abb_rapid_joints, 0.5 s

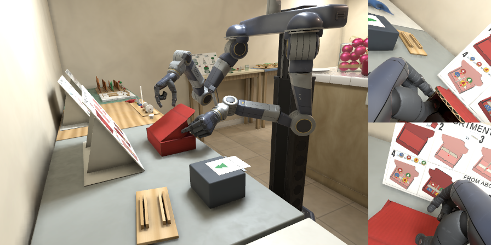R joints 13 42 -36 100 24 -86 43, 553 -32 173, 6 42 -91, 100 -2 6, 25, tips 15 19 124, 15 74 125, 6 44 75, -10 40 66, -21 39 60. L joints 46 -1 -81 101 -65 -58 138, 530 86 85, 86 -33 -39, -39 -91 -9, 0, tips 16 -39 124, 17 -53 125, 6 -45 63, -10 -43 56, -22 -42 51. Torso joints 567. Base. Camera 866 901 397, -36 -88 -30, -91 40 -6
T_ROB_R: MoveAbsJ [13.5,42.5,-35.5,100.1,24.2,-86.3,43.1], vmax, fine, tool0;
T_ROB_R: g_MoveTo 24.8;
T_ROB_R: Set_thumb [14.8,19.2,124.3];
T_ROB_R: Set_index [14.7,74.4,125.2];
T_ROB_R: Set_middle [6.5,43.5,74.7];
T_ROB_R: Set_ring [-10.2,40.3,65.7];
T_ROB_R: Set_little [-21.2,39.5,59.5];
T_ROB_L: MoveAbsJ [45.9,-0.6,-80.8,101.0,-64.8,-57.6,137.9], vmax, fine, tool0;
T_ROB_L: g_MoveTo 0.0;
T_ROB_L: Set_thumb [16.0,-38.9,124.2];
T_ROB_L: Set_index [16.6,-53.0,125.3];
T_ROB_L: Set_middle [6.5,-44.8,63.0];
T_ROB_L: Set_ring [-10.1,-42.7,55.7];
T_ROB_L: Set_little [-21.8,-41.7,50.9];
Set_torso [567.1];
Set_base [0.0,0.0,0.0];

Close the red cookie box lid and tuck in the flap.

T_ROB_R: MoveAbsJ [13.2,43.3,-35.5,99.4,24.9,-86.7,42.5], vmax, fine, tool0;
T_ROB_R: g_MoveTo 39.3;
T_ROB_R: Set_thumb [14.8,6.2,126.3];
T_ROB_R: Set_index [15.7,89.4,127.2];
T_ROB_R: Set_middle [5.5,45.5,93.7];
T_ROB_R: Set_ring [-10.2,37.3,77.7];
T_ROB_R: Set_little [-20.2,37.5,64.5];
T_ROB_L: MoveAbsJ [45.9,-0.4,-80.9,100.7,-63.9,-57.5,137.3], vmax, fine, tool0;
T_ROB_L: Set_thumb [13.9,-52.1,119.3];
T_ROB_L: Set_index [19.5,-36.4,118.2];
T_ROB_L: Set_middle [6.5,-44.8,62.9];
T_ROB_L: Set_ring [-10.2,-42.7,55.7];
T_ROB_L: Set_little [-21.3,-41.2,51.6];
Set_base [0.2,0.1,0.0];
